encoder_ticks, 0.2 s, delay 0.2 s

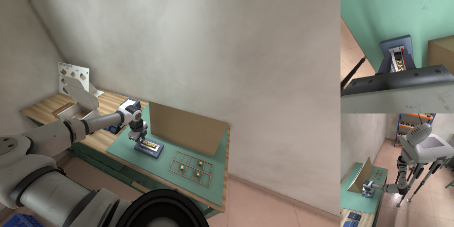R joints -67 105 108 116 83 67 -103, 669 100 888, 0 0 -100, 85 -53 0, 32. Torso joints 681. Base. Head -9 43. Camera 252 -12 1478, 72 -11 -68, -15 -99 0
1283,3244,3277,3363,2997,2816,880,32,681,0,0,2048,1950,2536

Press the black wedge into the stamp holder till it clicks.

1269,3275,3236,3369,2954,2840,893,32,682,0,0,2048,1950,2536
